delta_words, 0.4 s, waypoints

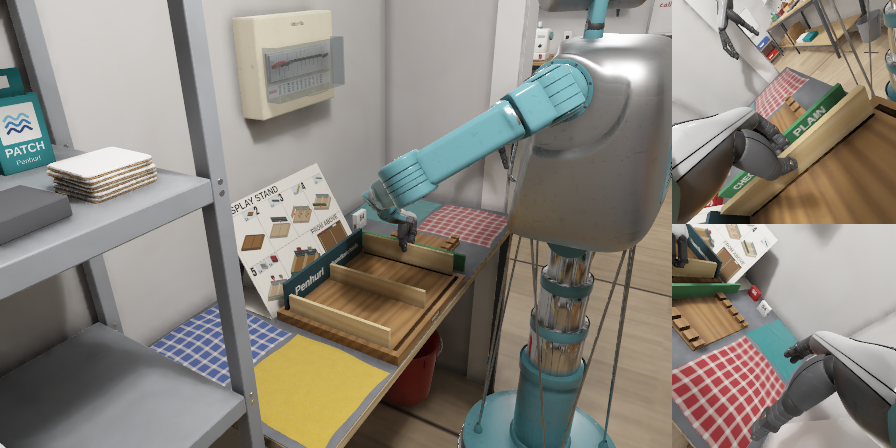R 462 530 1552, 0 100 0, -92 0 40, 96, tips 15 -12 123, 21 106 124, 4 106 125. L 168 659 1255, 3 100 4, -57 5 -82, 4, tips 15 -38 124, 21 -57 125, 4 -57 125. Base. Camera 742, -2 42 91, 100 4 0

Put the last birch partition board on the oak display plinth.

R up 1 cw 1 L down 4 tipaway 0 close 4t501488496i500508497m500504498 B500500500
